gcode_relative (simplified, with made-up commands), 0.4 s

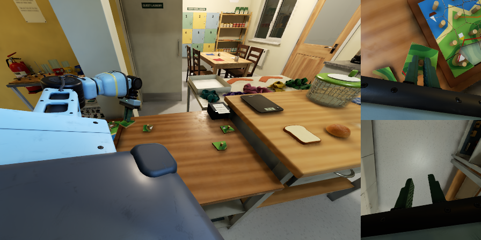R 385 -366 241, 0 0 -100, 0 100 0, 30. L 224 700 92, -45 -22 -87, -44 90 1, 11. Base. Head 56 38. Camera 166 71 514, 45 65 -61, 83 -56 0

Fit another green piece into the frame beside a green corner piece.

T2 G91 G1 X-81.9 Y69.0 Z-2.0 A0.0 B-0.1 C-35.4 S0.4
